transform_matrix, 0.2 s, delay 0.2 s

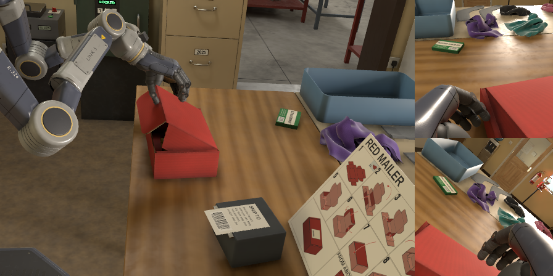R 540 -2 171, 22 1 -98, 98 5 22, 48, tips 12 12 125, 22 75 126, 4 75 125, -13 76 121, -28 78 109. L 551 128 85, 3 -58 -81, -99 -13 5, 44, tips 15 -18 124, 22 -76 125, 4 -77 125, -12 -78 121, -28 -80 109. Base. Camera 447 -1111 675, 16 86 -49, 99 -13 9
right matrix: -0.047 0.975 0.215 0.540 0.999 0.046 0.010 -0.002 -0.001 0.216 -0.976 0.171; gripper: 0.048; thumb: 0.012 0.012 0.125; index: 0.022 0.075 0.126; middle: 0.004 0.075 0.125; ring: -0.013 0.076 0.121; little: -0.028 0.078 0.109
left matrix: 0.135 -0.990 0.032 0.551 -0.805 -0.128 -0.579 0.128 0.578 0.053 -0.815 0.085; gripper: 0.044; thumb: 0.015 -0.018 0.124; index: 0.022 -0.076 0.125; middle: 0.004 -0.077 0.125; ring: -0.012 -0.078 0.121; little: -0.028 -0.080 0.109
base: 0.000 0.000 0.000

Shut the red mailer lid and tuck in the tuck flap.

right matrix: -0.041 0.946 0.322 0.530 0.999 0.040 0.011 -0.003 -0.003 0.322 -0.947 0.130; gripper: 0.030; thumb: 0.017 0.024 0.123
left matrix: 0.140 -0.990 0.008 0.549 -0.810 -0.119 -0.575 0.123 0.570 0.074 -0.818 0.076; gripper: 0.047; thumb: 0.015 -0.015 0.124; index: 0.021 -0.078 0.125; ring: -0.012 -0.079 0.121; little: -0.028 -0.081 0.109
